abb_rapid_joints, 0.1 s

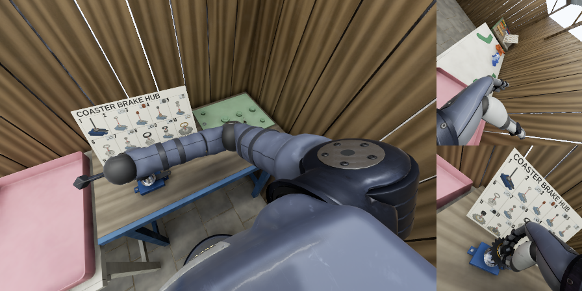R joints 53 11 -77 103 15 -103 87, 499 25 984, 4 -1 -100, 98 -22 4, 18, tips 16 28 124, 24 60 126, 6 61 125, -10 43 56, -22 42 51. L joints 28 16 25 143 -5 -95 114, 477 444 1338, 100 1 7, -2 -92 40, 96, tips 15 12 123, 21 -106 124, 4 -106 125, -13 -107 122, -28 -104 102. Torso joints 817. Base. Head -36 55. Camera 109 -42 1518, 47 -34 -82, -59 -80 0
T_ROB_R: MoveAbsJ [53.0,10.9,-76.7,102.5,14.7,-102.7,87.4], vmax, fine, tool0;
T_ROB_R: g_MoveTo 17.7;
T_ROB_R: Set_thumb [15.8,27.8,124.3];
T_ROB_R: Set_index [24.2,60.1,126.1];
T_ROB_R: Set_middle [5.8,60.9,125.5];
T_ROB_R: Set_ring [-10.0,43.1,55.8];
T_ROB_R: Set_little [-21.9,42.0,51.0];
T_ROB_L: MoveAbsJ [27.8,15.9,24.5,142.7,-5.3,-95.2,113.6], vmax, fine, tool0;
T_ROB_L: g_MoveTo 96.0;
T_ROB_L: Set_thumb [15.0,12.0,123.1];
T_ROB_L: Set_index [21.1,-105.7,124.2];
T_ROB_L: Set_middle [4.0,-106.2,125.3];
T_ROB_L: Set_ring [-12.6,-106.9,121.5];
T_ROB_L: Set_little [-28.2,-104.4,102.2];
Set_torso [816.9];
Set_base [0.0,0.0,0.0];
Set_head [-36.4,54.6];

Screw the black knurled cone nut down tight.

T_ROB_R: MoveAbsJ [53.3,11.5,-76.8,103.0,15.7,-101.4,85.5], vmax, fine, tool0;
T_ROB_R: g_MoveTo 18.9;
T_ROB_R: Set_thumb [15.2,26.2,124.3];
T_ROB_R: Set_index [24.2,61.5,126.1];
T_ROB_R: Set_middle [5.8,62.4,125.5];
T_ROB_R: Set_ring [-10.3,42.7,55.7];
T_ROB_R: Set_little [-21.4,41.6,51.1];
T_ROB_L: MoveAbsJ [27.8,15.9,24.7,142.7,-5.2,-95.2,113.6], vmax, fine, tool0;
Set_head [-36.3,54.6];
